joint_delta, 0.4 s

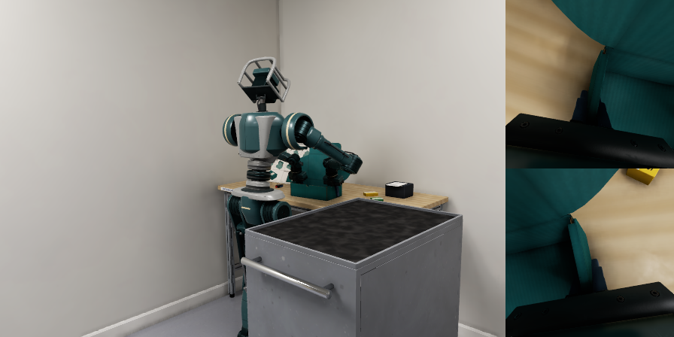R joints 49 33 -73 95 39 -75 58, 503 -131 22, 35 2 -94, 4 -100 0, 9. L joints 68 31 -99 97 -135 70 -100, 491 119 28, 37 5 -93, 4 -100 -3, 10. Torso joints 495. Base. Camera -1516 -1424 533, 71 69 -14, 70 -72 -3

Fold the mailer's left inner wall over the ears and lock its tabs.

R488500493492478527506491 L482481488463482487503498 T499 B500500500
